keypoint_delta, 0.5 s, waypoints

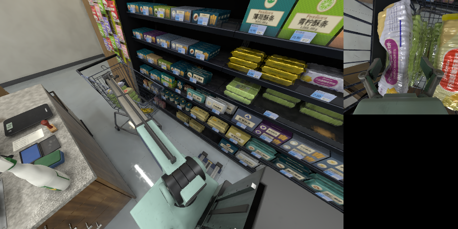R -607 746 1050, -10 88 47, 90 28 -34, 92. Base. Camera 1460, 0 75 67, 100 0 0

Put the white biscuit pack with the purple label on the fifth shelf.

R499514507513503495484495505
